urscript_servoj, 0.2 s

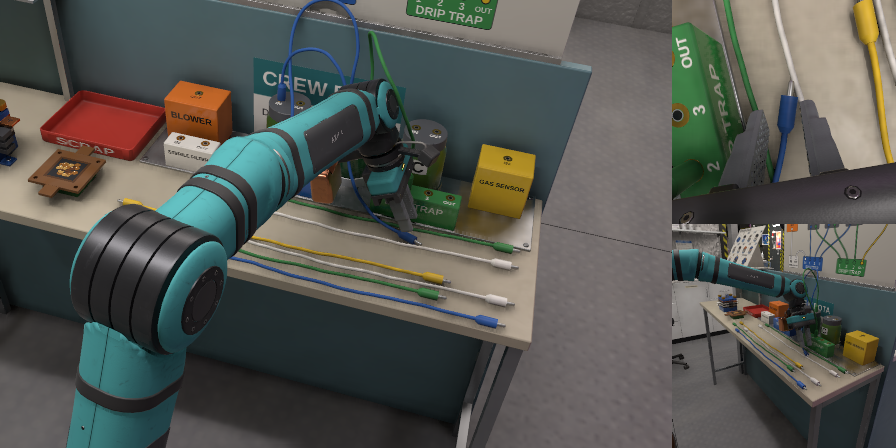R joints -1 20 85 -26 72 -91, 869 -80 50, 7 -42 -90, -99 -17 0, 26. Camera -41 -331 860, 69 29 -67, 45 -89 7
servoj([-0.0175, 0.3538, 1.4907, -0.4591, 1.2542, -1.5901])
rq_move(194)

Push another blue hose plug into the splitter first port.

servoj([-0.0177, 0.3552, 1.4969, -0.4601, 1.2476, -1.5863])
